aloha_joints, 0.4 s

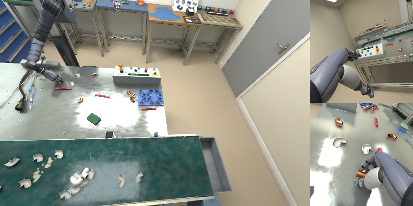R joints -41 1 82 88 82 -79 -56, 3 -534 15, 16 30 -94, 88 -47 0, 8, tips 15 30 124, 16 63 126, 7 44 72, -10 40 64, -21 39 58. L joints 41 57 -31 92 127 -71 -48, 502 220 328, -11 -57 -82, -37 78 -50, 96, tips 15 12 123, 21 -106 124, 4 -106 125, -13 -107 122, -28 -104 102. Torso joints 760. Base. Camera 682 -1477 1011, 16 54 -83, 99 -10 13
[0.710, 0.996, -0.541, 1.608, 2.224, -1.238, -0.836, 1.00, 0.015, 0.012, 0.123, 0.021, -0.106, 0.124, 0.004, -0.106, 0.125, -0.013, -0.107, 0.122, -0.028, -0.104, 0.102, -0.709, 0.014, 1.432, 1.532, 1.437, -1.386, -0.983, 0.08, 0.015, 0.030, 0.124, 0.016, 0.063, 0.126, 0.007, 0.044, 0.072, -0.010, 0.040, 0.064, -0.021, 0.039, 0.058, 0.760, 0.000, 0.000, 0.000]

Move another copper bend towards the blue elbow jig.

[0.712, 0.994, -0.544, 1.607, 2.222, -1.237, -0.834, 1.00, 0.015, 0.012, 0.123, 0.021, -0.106, 0.124, 0.004, -0.106, 0.125, -0.013, -0.107, 0.122, -0.028, -0.104, 0.102, -0.751, 0.108, 1.428, 1.589, 1.455, -1.455, -0.897, 0.00, 0.015, 0.037, 0.122, 0.016, 0.056, 0.124, 0.007, 0.044, 0.069, -0.010, 0.040, 0.060, -0.021, 0.039, 0.055, 0.760, 0.000, 0.000, 0.000]
